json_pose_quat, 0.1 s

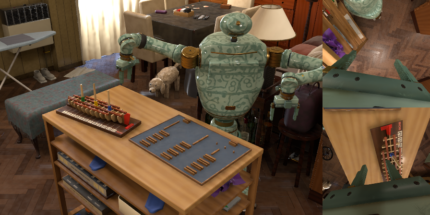R 226 -597 257, -6 -9 -99, 83 -56 0, 54. L 371 234 95, 0 0 -100, 0 100 0, 110. Base. Camera 1999 -391 1016, -88 -1 -47, 0 100 -1
{"right": {"position": [0.226, -0.597, 0.257], "rotation": [0.026, 0.881, 0.470, -0.048], "gripper": 0.054}, "left": {"position": [0.371, 0.234, 0.095], "rotation": [0.000, 0.000, -1.000, 0.000], "gripper": 0.110}, "base": [0.000, 0.000, 0.000]}

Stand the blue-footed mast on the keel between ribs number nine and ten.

{"done": true}
